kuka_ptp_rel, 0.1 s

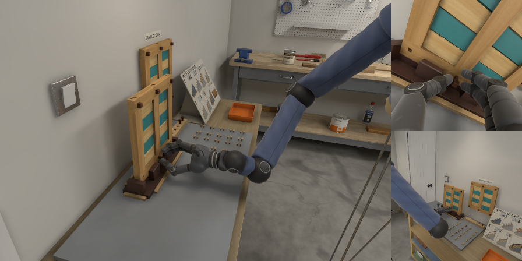R joints 33 33 -88 97 69 -39 92, 813 -126 85, 98 -5 -17, 4 -87 49, 17, tips 0 -21 177, 15 19 178, -15 19 178. Torso joints 880. Base. Camera 492 643 637, 23 -85 -46, -96 -28 4

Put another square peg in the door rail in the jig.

PTP_REL {A1 0.02, A2 0.11, A3 0.16, A4 0.49, A5 0.11, A6 -0.17, A7 -0.44}
GRIP(17.9)
